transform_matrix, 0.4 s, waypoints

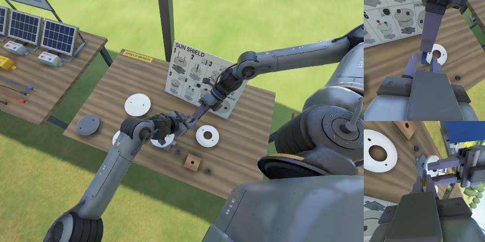R 305 -325 200, 25 65 -72, 25 67 69, 13. L 318 -286 193, -24 -67 -71, -94 34 0, 36. Camera 193 -47 831, 22 -32 -92, -82 -58 0
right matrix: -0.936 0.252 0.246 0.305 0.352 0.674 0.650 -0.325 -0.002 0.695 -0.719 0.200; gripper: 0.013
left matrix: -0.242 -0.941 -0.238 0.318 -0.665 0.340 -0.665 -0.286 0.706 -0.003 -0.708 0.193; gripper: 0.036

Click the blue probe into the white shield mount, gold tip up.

right matrix: -0.935 0.253 0.247 0.305 0.354 0.674 0.649 -0.325 -0.003 0.694 -0.720 0.200; gripper: 0.000
left matrix: -0.261 -0.934 -0.244 0.335 -0.672 0.357 -0.649 -0.249 0.693 -0.005 -0.721 0.223
